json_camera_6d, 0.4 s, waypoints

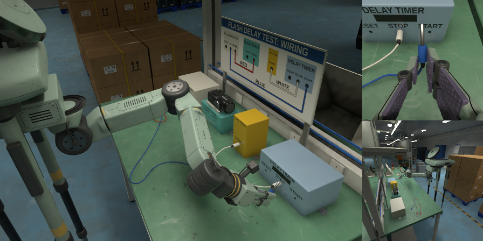R 244 221 807, 75 34 57, 39 47 -79, 13. Base. Camera 720, -7 -84 -53
{"arm": {"position": [0.244, 0.221, 0.807], "rotation": [0.533, -0.817, -0.218, 0.390, 0.466, -0.794], "gripper": 0.013}, "base": [0.000, 0.000, 0.000]}

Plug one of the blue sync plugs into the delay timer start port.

{"arm": {"position": [0.255, 0.229, 0.810], "rotation": [0.719, -0.692, -0.060, 0.385, 0.470, -0.795], "gripper": 0.000}, "base": [0.000, 0.000, 0.000]}
